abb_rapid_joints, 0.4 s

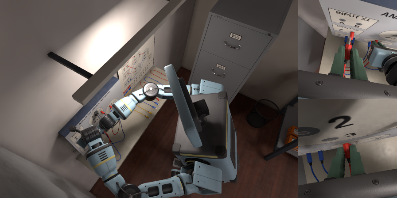R joints 123 -8 -104 50 -103 74 -98, 678 37 180, 46 -11 -88, -32 -95 -5, 11. L joints 132 32 -85 76 -93 80 -154, 668 177 353, 44 -16 -88, -33 -94 0, 11. Torso joints 400. Base. Camera 253 468 1346, 12 -53 -84, -97 -23 1
T_ROB_R: MoveAbsJ [122.9,-7.7,-104.2,50.1,-103.3,73.5,-98.4], vmax, fine, tool0;
T_ROB_R: g_MoveTo 11.5;
T_ROB_L: MoveAbsJ [132.0,31.8,-85.1,76.3,-92.8,80.0,-153.6], vmax, fine, tool0;
T_ROB_L: g_MoveTo 11.5;
Set_torso [400.0];
Set_base [0.0,0.0,0.0];

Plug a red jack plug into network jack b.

T_ROB_R: MoveAbsJ [123.4,-7.0,-104.6,52.4,-104.2,73.6,-96.5], vmax, fine, tool0;
T_ROB_R: g_MoveTo 0.0;
T_ROB_L: MoveAbsJ [132.1,31.9,-85.1,76.4,-92.8,80.0,-153.6], vmax, fine, tool0;
T_ROB_L: g_MoveTo 0.3;
Set_base [0.3,-0.1,0.0];
